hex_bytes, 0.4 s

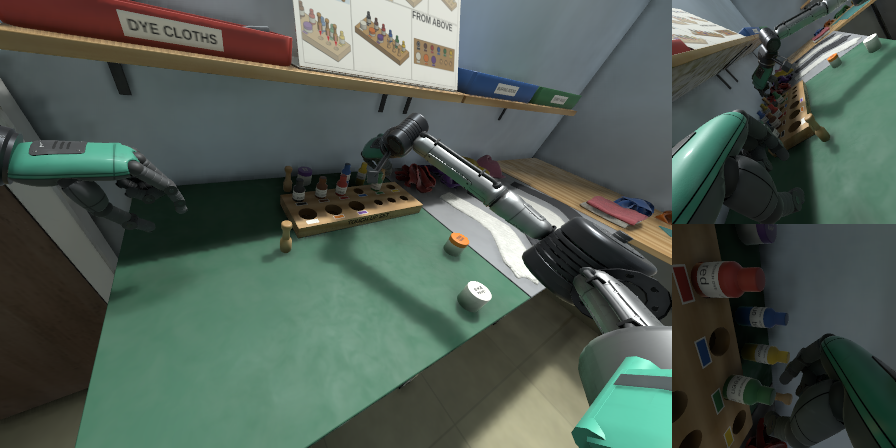R 180 267 616, 51 71 49, -71 2 70, 20, tips 15 23 124, 15 71 125, 6 43 74, -10 40 66, -21 39 60. L -219 241 265, 36 90 24, -75 43 -50, 21, tips 15 -22 124, 15 -71 125, 6 -44 75, -10 -40 66, -22 -39 59. Base. Head -28 20. Camera 1108, 11 62 77, 99 -17 0

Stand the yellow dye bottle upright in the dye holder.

79A86C7C37B88017AEC9C7FE7EA8007FC8118088008008008017FF80D7FC80E7FF800800800800800800C89800800800800800800800800800800800800800800800800800800800800
